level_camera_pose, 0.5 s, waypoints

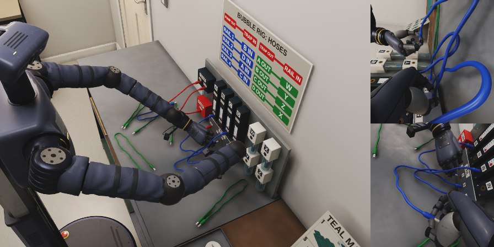R 131 1091 787, -13 95 -27, -9 26 96, 0, tips 18 36 106, 19 56 108, 6 45 63, -10 43 56, -22 41 51. L 121 1114 980, 71 67 20, -42 18 89, 0, tips 15 -37 124, 17 -56 125, 7 -45 62, -10 -43 56, -22 -41 51. Base. Camera 1157, 0 71 71, 100 0 0
R533773447487595473491526596000t500500500i500500500m500500500r500500500l500500500 L530778495571567520458518589000t500500500i500500500m500500500r500500500l500500500 B500500500

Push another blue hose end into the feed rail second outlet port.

Rt502515492i503487492r500500499 L532780495571567520458518589000t503474489i505528486m500500501l501501501
